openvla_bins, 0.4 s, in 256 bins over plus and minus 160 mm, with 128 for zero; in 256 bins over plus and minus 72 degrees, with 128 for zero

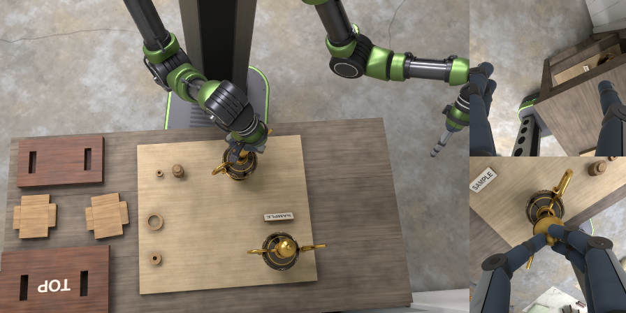R 23 -28 1171, -10 26 96, -91 -42 2, 2, tips 0 -10 144, 12 9 145, -12 11 146. L 616 -74 1310, 9 32 94, -49 84 -24, 126, tips 0 75 145, 12 -74 147, -12 -74 147. Base. Camera 1388, 3 -27 -96

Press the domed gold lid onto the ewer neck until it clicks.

128 129 130 128 128 128 0 128 128 128 128 128 128 128 128 128 128 128 128 128 128 128 255 128 128 128 128 128 128 128 128 128 128 128 128
